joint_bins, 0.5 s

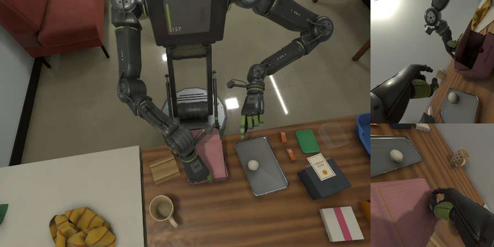R joints 58 5 -51 62 41 -76 9, 588 -6 64, -18 -12 -98, 83 52 -21, 0, tips 33 78 95, 29 110 121, 5 40 64, -10 37 59, -22 37 55. L joints 31 65 -66 130 -30 -49 68, 473 204 137, 71 8 -70, -64 48 -60, 0, tips 31 -61 112, 27 -108 122, 5 -38 80, -10 -38 59, -22 -38 54. Torso joints 421. Base. Camera 795 -14 876, -45 -3 -89, 5 100 -6

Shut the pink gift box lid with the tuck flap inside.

128 128 128 128 128 128 128 0 128 128 128 128 128 128 128 128 128 128 128 128 128 128 128 128 128 128 128 128 128 128 255 119 165 128 127 129 128 128 86 146 128 127 131 128 127 132 128 128 128 128
